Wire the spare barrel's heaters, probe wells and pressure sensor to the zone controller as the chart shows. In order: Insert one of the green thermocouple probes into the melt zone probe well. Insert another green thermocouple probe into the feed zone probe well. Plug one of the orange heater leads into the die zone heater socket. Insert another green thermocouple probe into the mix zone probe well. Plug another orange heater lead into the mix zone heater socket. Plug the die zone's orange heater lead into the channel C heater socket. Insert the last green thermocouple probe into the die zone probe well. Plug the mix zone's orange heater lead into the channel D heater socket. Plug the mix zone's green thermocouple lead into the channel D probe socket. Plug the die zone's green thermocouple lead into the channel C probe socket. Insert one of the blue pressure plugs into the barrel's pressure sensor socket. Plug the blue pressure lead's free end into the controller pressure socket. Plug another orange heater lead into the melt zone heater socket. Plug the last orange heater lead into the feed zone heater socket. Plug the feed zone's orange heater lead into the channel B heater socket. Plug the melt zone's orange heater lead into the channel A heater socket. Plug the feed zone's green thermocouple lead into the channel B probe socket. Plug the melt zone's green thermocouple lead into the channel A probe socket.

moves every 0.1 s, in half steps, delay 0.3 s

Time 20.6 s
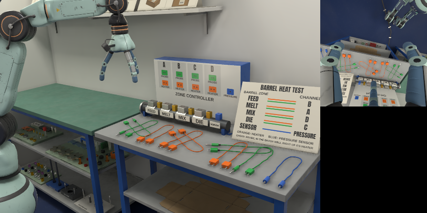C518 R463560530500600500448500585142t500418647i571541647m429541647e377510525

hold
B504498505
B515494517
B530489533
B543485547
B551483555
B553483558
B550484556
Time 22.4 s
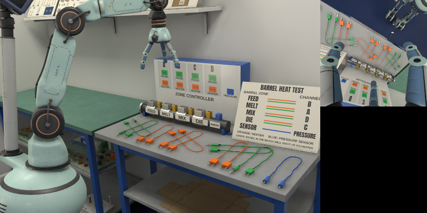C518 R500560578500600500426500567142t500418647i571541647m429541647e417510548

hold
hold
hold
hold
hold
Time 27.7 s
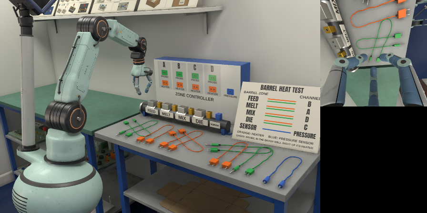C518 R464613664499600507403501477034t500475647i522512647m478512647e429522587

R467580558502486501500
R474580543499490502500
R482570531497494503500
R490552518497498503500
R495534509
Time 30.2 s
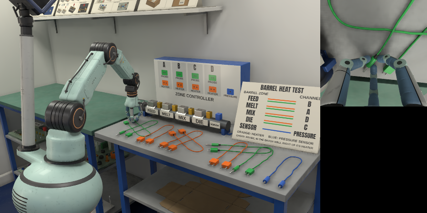C518 R450659687496600507408500460018t500483647i515509646m485509647e431549613

R499508502t500528482i470481475m527482478
Ri475480477m519483482
R497506500500500500500t500526483i477479478m517482483
R498502499m517481483
R498498499
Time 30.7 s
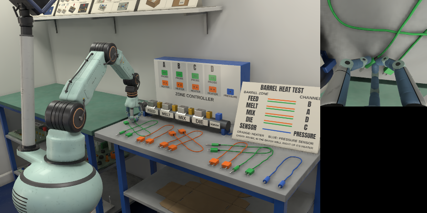C518 R450660687497600507408500460007t500485645i508509644m496507642e431549613

R500490500
R500480500t500523487i483481485m510483490
R500476500t500521489i487482488m506485493
R500478500t500522488
R500488500t500522487m506485493
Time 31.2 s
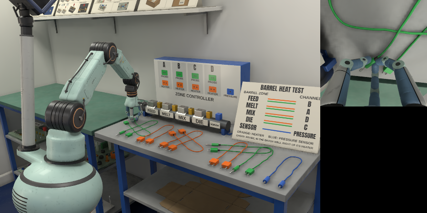C518 R450658687497600507408500460007t500485645i508509644m496507643e431548612

R500496500
Rt501524486i487482488m505485493
hold
R500496500t501524485i488481488m504485494
R507486495500498497500
R516470487498494490500t501525484m503485494
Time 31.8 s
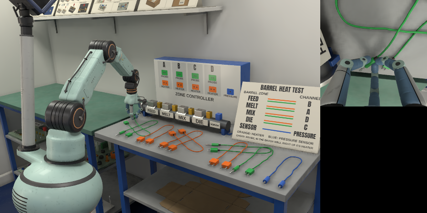C518 R450655687497600507408500460008t500485646i509508644m495507643e430546611

R525450476494482476500
R531436469490470463500t501527482i487480486m503484493
R535434467483460452500t501526483
R538440467477454447500t501528482i484478483m506482491
R537448471474452444500t501529480i482477480m509480489
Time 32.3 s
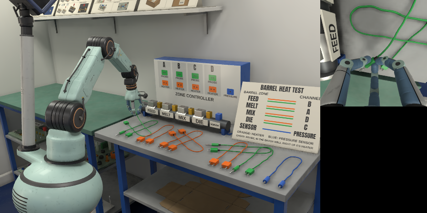C518 R456645682512599504416512448008t500485646i509508644m495506643e427539607

R537452474472452443500t501529480i480476479m510480488
R537458474472452443500t501528481i481476479
R539460475471452442500t501528481i482476480m509480488
R541462477469452443500
R544464479468454442500t501529481i483476481m508480489
